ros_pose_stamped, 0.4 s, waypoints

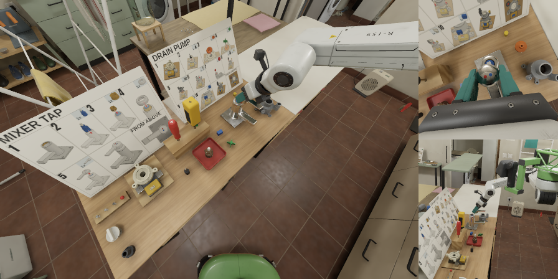R 901 57 161, 45 24 -86, 47 -88 0, 43. Base. Head 0 63. Camera 506 195 570, 45 0 -89, 0 -100 0
pose: {position: {x: 0.9011, y: 0.0569, z: 0.1608}, orientation: {x: -0.936, y: -0.235, z: -0.254, w: 0.063}}
gripper: {position: 0.0427}
base: {forward: 0.0000, left: 0.0000, turn_left: 0.000}
head: {pan: -0.002, tilt: 1.100}

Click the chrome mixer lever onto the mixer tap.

pose: {position: {x: 0.9260, y: 0.0656, z: 0.1502}, orientation: {x: -0.932, y: -0.247, z: -0.257, w: 0.066}}
gripper: {position: 0.0328}
base: {forward: 0.0001, left: -0.0002, turn_left: 0.000}
head: {pan: 0.000, tilt: 1.098}
